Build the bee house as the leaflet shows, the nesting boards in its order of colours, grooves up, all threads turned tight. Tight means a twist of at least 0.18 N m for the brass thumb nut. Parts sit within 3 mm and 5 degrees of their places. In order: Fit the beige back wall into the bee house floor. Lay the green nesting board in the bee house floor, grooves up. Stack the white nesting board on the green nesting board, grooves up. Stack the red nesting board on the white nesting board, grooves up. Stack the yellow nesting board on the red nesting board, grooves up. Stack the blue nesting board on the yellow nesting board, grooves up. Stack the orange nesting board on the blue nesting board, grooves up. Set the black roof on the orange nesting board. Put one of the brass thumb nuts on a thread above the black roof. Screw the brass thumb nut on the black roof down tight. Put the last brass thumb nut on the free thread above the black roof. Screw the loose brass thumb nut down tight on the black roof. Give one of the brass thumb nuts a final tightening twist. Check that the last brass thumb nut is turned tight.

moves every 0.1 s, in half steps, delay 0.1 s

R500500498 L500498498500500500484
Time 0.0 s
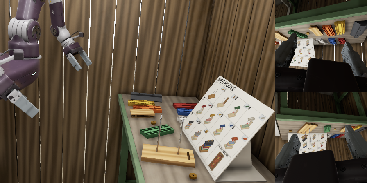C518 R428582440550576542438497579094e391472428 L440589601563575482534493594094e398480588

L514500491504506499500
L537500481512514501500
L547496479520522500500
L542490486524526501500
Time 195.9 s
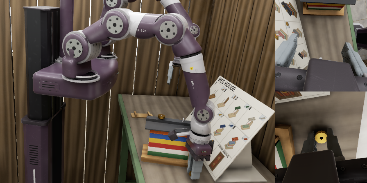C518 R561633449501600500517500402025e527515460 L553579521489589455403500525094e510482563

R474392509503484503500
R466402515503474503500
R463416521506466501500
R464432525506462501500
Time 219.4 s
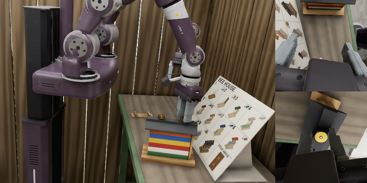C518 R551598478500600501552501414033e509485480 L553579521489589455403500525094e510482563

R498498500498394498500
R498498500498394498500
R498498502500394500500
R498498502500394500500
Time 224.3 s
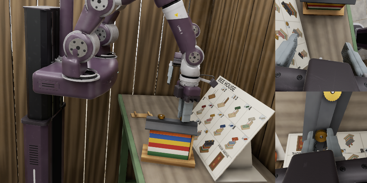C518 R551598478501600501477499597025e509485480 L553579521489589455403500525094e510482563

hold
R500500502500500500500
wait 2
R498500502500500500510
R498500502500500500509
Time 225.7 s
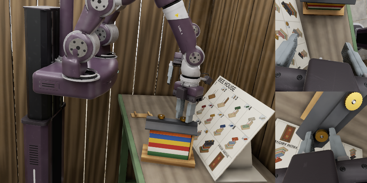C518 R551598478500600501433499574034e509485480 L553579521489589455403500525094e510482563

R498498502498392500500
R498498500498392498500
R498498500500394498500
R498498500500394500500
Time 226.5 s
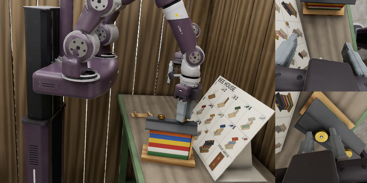C518 R551598478500600501439501421034e509485480 L553579521489589455403500525094e510482563

R498498502498402500500
R498498502498440500500
R498498500500478500500
hold
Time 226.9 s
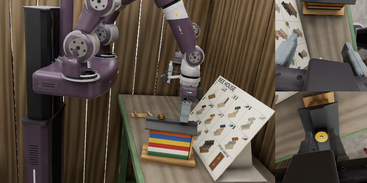C518 R551598478500600501492501400034e509485480 L553579521489589455403500525094e510482563

hold
R500500502500502500467
hold
R498498502
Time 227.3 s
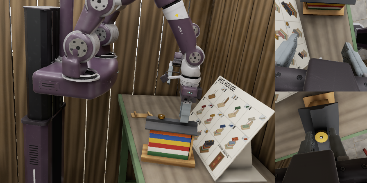C518 R551598478500600501492501400025e509486480 L553579521489589455403500525094e510482563

hold
R498498502500508500500
R498498502500544500500
R498498502500584500500
R498498502500602500500
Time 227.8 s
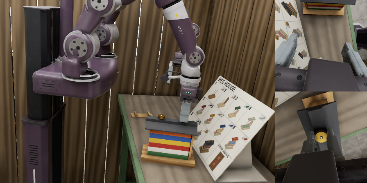C518 R551598478500600501478501403025e509486480 L553579521489589455403500525094e510482563

R498498502500606500500
R498498502500606500500
R498498502502606502500
R498498502502606502500
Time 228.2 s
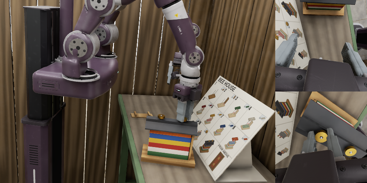C518 R551598478501600501420501440025e509485480 L553579521489589455403500525094e510482563

R498498502500606500500
R498498502500606500500
R500498502500606502500
R500498502500606502500
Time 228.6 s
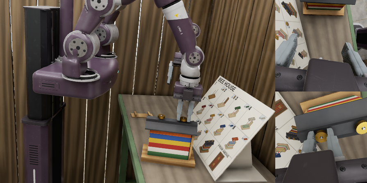C518 R551598478501600501404500526025e509485480 L553579521489589455403500525094e510482563

R500498502500606500500
R500498502502606500500
R500498502502598500500
R500498502500562500500
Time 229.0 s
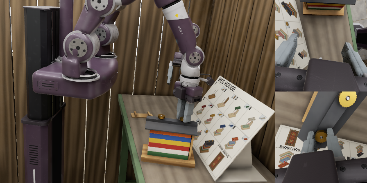C518 R551598478500600501444499583025e509486480 L553579521489589455403500525094e510482563

hold
hold
hold
R500498502500500498510
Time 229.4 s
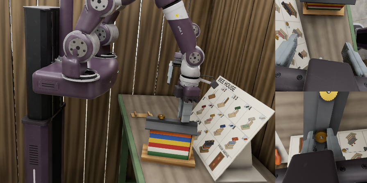C518 R551598478500600501479499598025e509486480 L553579521489589455403500525094e510482563

R500498502500500498508
R498498500500498500500
hold
R498498502500476500500
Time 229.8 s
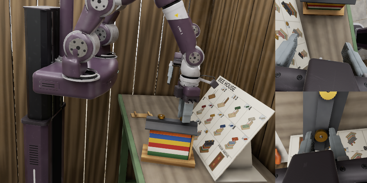C518 R551598478501600501479499598033e509485480 L553579521489589455403500525094e510482563

R498500502500432500500
R498500502500402500500
R498498500500396498500
R498498500500394498500
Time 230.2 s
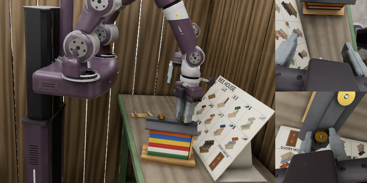C518 R551598478500600501439499579033e509486480 L553579521489589455403500525094e510482563

R498498500498394498500
R498498502498394498500
R498498502500394500500
R498498502500394500500
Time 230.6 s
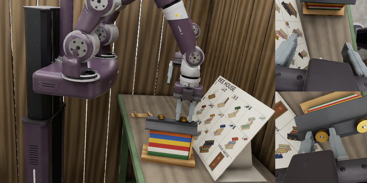C518 R551598478501600501400501510033e509485480 L553579521489589455403500525094e510482563

R498498500500394500500
R498498500500394500500
R498498500500394498500
R498498502500394498500
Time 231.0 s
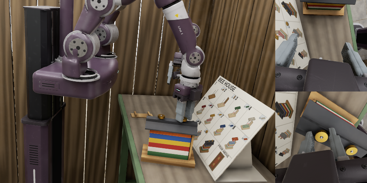C518 R551598478500600501425501434033e509486480 L553579521489589455403500525094e510482563

R498498502498394498500e508496502 Le502502500
R498498502498394500500
R498500500500394500500
R498500500500394498500
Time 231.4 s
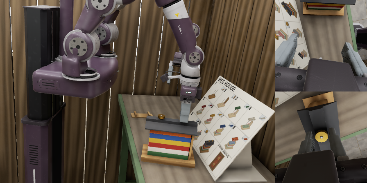C518 R551598478501600501486501401033e510485480 L553579521489589455403500525094e510482563

R498498500498394498500
R498498502498394500500
R498498502500394500500
R498498502500394500500
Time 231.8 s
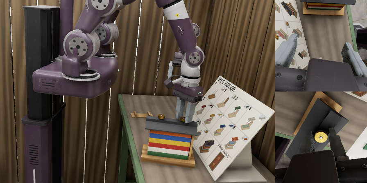C518 R551598478500600501570501429033e510485480 L553579521489589455403500525094e510482563

R498498500498394498500
R498498500498394498500
R496498501500394500500
R498498502500394500500
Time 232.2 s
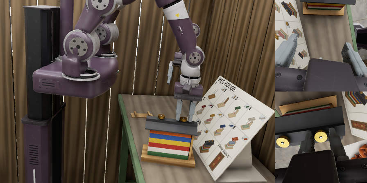C518 R551598478500600501600500502033e510485480 L553579521489589455403500525094e510482563

R498498500500394498500
R498498500500420498500
R498498502500462498500
hold
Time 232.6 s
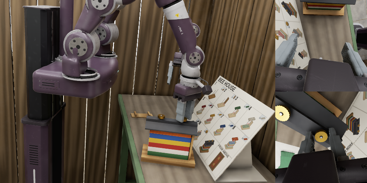C518 R551598478500600501573499569033e510485480 L553579521489589455403500525094e510482563

hold
hold
R498498500500500500467
hold
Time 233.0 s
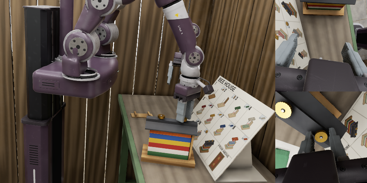C518 R551598478501600501570499572033e510485480 L553579521489589455403500525094e510482563

hold
hold
R498500500500510500500
R498504500500526500500
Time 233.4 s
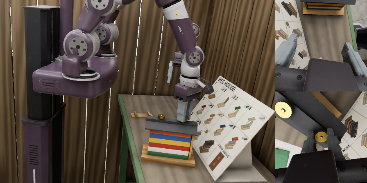C518 R551598478500600501570499572025e510485480 L553579521489589455403500525094e510482563

R498506500500544500500
R498506500500562502500
R498506500500574502500
R498506500500576502500
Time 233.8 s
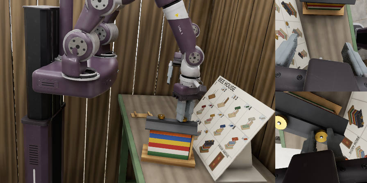C518 R551598478500600501592499540025e510485480 L553579521489589455403500525094e510482563

R498506500500576500500
R498504500500578500500
R498504500500578500500
R498504500500578500500
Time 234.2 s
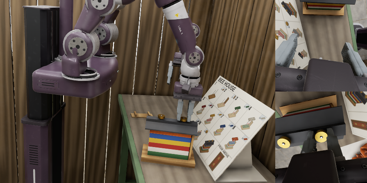C518 R551598478501600501598500482025e510485480 L553579521489589455403500525094e510482563

R498504500502578502500
R498504500502578502500
R498504500500578500500
R498504500500578500500
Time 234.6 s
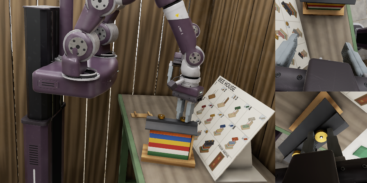C518 R551598478500600501577501436025e510485480 L553579521489589455403500525094e510482563

R498504500500578500500
R498504500500578500500
R498504500500578500500
R498504500502578500500
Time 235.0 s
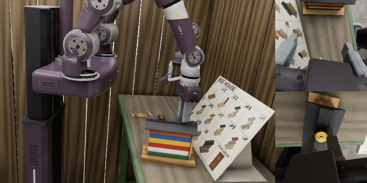C518 R551598478501600501529501404025e510485480 L553579521489589455403500525094e510482563

R498504500502578500500
R498504500500578502500
R498504500500562502500
R498504500500530500500
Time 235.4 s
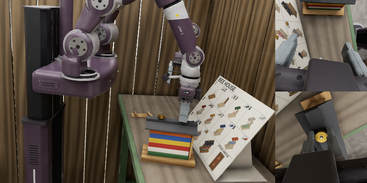C518 R551598478500600501472501404025e510485480 L553579521489589455403500525094e510482563

hold
hold
hold
R498504502502518500500
R498504502502538500500
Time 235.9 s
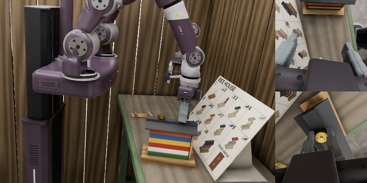C518 R551598478500600501459501409025e510485480 L553579521489589455403500525094e510482563

R498504502500558500500
R498504502500574500500
R498502502500582500500
R498502502500580500500
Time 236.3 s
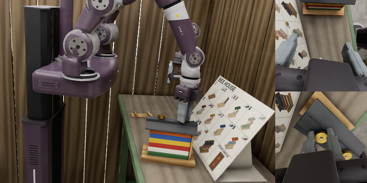C518 R551599478500600501427501432025e510485480 L553579521489589455403500525094e510482563

R498502502500552500500
hold
hold
hold
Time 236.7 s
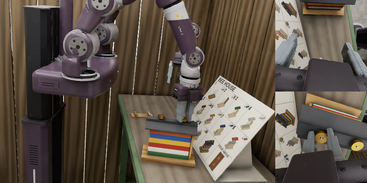C518 R551599478500600501407500464025e510485480 L553579521489589455403500525094e510482563

R498504502502518500500
R498504502502538500500
R498504502500558500500
R498504502500576500500
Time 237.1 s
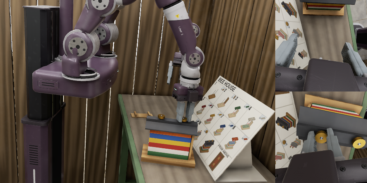C518 R551599478500600501403500476025e510486480 L553579521489589455403500525094e510482563

R498504502500584500500
R498504502500580500500
R498504502500552500500
hold
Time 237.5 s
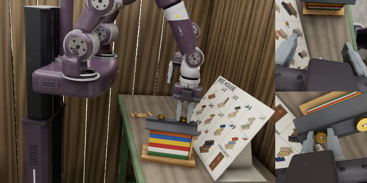C518 R551599478500600501404500527026e510486480 L553579521489589455403500525094e510482563

hold
hold
R498502500500500500515
hold
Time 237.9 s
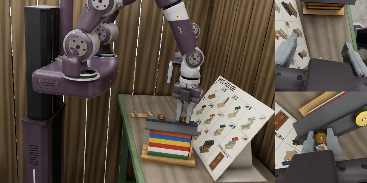C518 R551599478500600501409500541025e510486480 L553579521489589455403500525094e510482563

hold
R498498502
R498488502500492500500
R498474502500476500500
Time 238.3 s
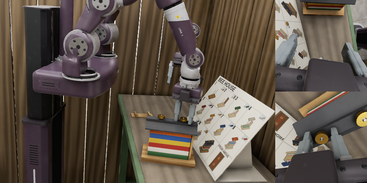C518 R551600478500600501409500541040e511486480 L553579521489589455403500525094e510482563

R496472501500466500500
R487478501500464500500
R485484501500464500500
R483490503500462500500
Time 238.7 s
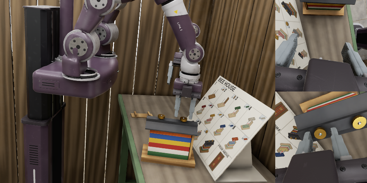C518 R551595478500600501403500523040e507483480 L553579521489589455403500525094e510482563

R483494503500462500500
R481496502500464500500
R481498502500464500500
R481498502500464500500
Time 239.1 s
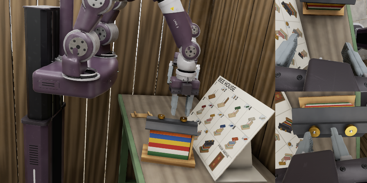C518 R547593479500600501400500494040e505481480 L553579521489589455403500525094e510482563

R481498502500464500500
R484498501500464500500
R484498501500462500500
R481500502500462500500
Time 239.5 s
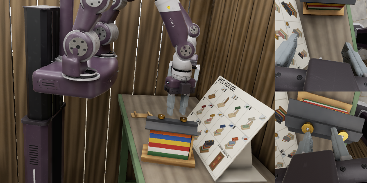C518 R544593479501600501406501467040e503479480 L553579521489589455403500525094e510482563

R481500502500464500500
R481498502500464500500
R481498502500464500500
R483498503500464500500
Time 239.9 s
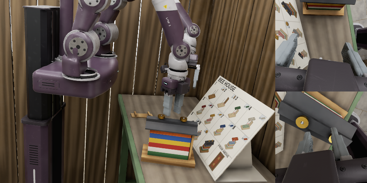C518 R540593479500600501419501441040e501478481 L553579521489589455403500525094e510482563

R483498503500464500500
R483498503500464500500
R479502502500464500500
R473506502500464500500
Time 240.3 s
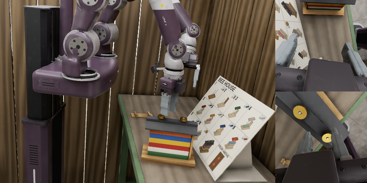C518 R536593479500600501442501419040e499477481 L553579521489589455403500525094e510482563

R475514503500470500500
R483524503500482500500
R489522502
hold
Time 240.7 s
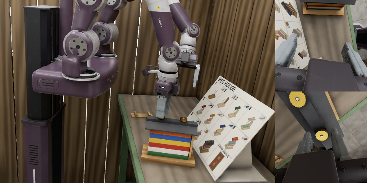C518 R532597480500600501461501408040e499478481 L553579521489589455403500525094e510482563

hold
hold
R498498500500500500460
hold
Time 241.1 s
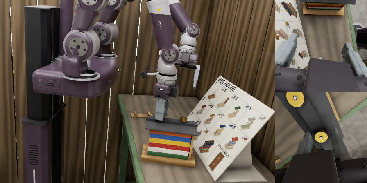C518 R531598480500600501461501408040e500479481 L553579521489589455403500525094e510482563

hold
hold
R498500500500502498500
R498502500500516500500
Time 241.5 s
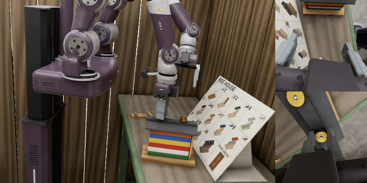C518 R531598480500600501461501408025e500479481 L553579521489589455403500525094e510482563

R498504500500534500500
R498504500500556500500
R498506500500574500500
R498506500500582500500
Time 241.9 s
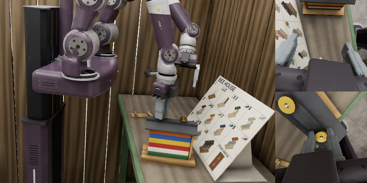C518 R531598480500600501434501424025e500479481 L553579521489589455403500525094e510482563

R498506500500584500500
R498504500502584500500
R498502502502584500500
R498502502500584502500
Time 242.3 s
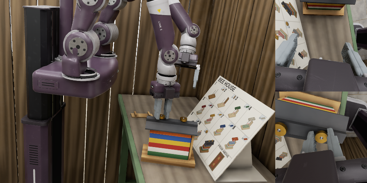C518 R531599480500600501403501477025e500479481 L553579521489589455403500525094e510482563

R498502502500578500500
R500500502500550500500
hold
R500500500500504500500
